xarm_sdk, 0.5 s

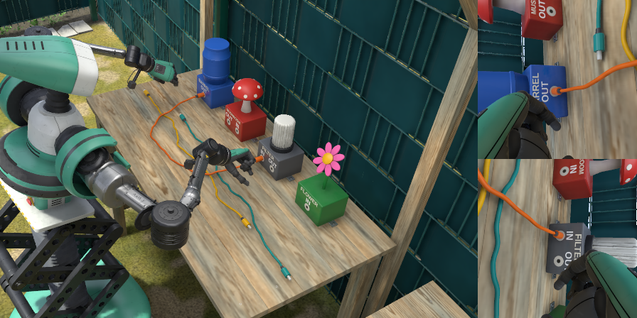R 516 -353 88, 35 -55 -76, 82 57 -3, 21, tips 15 22 124, 15 73 125, 6 43 74, -10 40 66, -21 39 60. L 630 264 85, 49 40 -78, -60 80 4, 22, tips 15 -21 124, 15 -73 125, 6 -43 74, -10 -40 66, -21 -39 60. Base. Camera -359 -1239 1235, 52 55 -65, 76 -65 5
right.set_servo_cartesian([515.7, -352.6, 88.1, -177.5, 40.4, 126.3])
right.set_gripper_position(189)
right.move_thumb(15.5, 21.7, 124.3)
right.move_index(15.2, 72.7, 125.4)
right.move_middle(6.0, 43.3, 74.3)
right.move_ring(-9.6, 39.8, 66.2)
right.move_little(-21.0, 38.7, 59.9)
left.set_servo_cartesian([629.9, 264.2, 84.9, 177.1, 39.1, -145.2])
left.set_gripper_position(195)
left.move_thumb(15.4, -21.1, 124.3)
left.move_index(15.1, -72.9, 125.4)
left.move_middle(5.9, -43.4, 73.7)
left.move_ring(-9.8, -40.3, 65.9)
left.move_little(-21.5, -39.2, 59.7)
base.move(0.0, 0.0, 0.0)

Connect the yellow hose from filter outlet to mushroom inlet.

right.set_servo_cartesian([471.6, -402.9, 77.7, -177.8, 42.7, 104.5])
right.set_gripper_position(190)
right.move_thumb(15.4, 21.8, 124.3)
right.move_index(15.4, 72.8, 125.1)
right.move_middle(5.7, 43.4, 73.8)
right.move_ring(-9.7, 39.8, 66.4)
right.move_little(-21.5, 38.7, 59.1)
left.set_servo_cartesian([602.2, 308.4, 73.4, 178.3, 42.3, -123.2])
left.set_gripper_position(196)
left.move_thumb(15.5, -20.5, 124.1)
left.move_index(14.7, -72.4, 125.0)
left.move_middle(5.8, -43.7, 74.1)
left.move_ring(-10.1, -40.6, 66.5)
left.move_little(-21.0, -39.5, 59.6)
base.move(0.2, -0.1, 0.0)
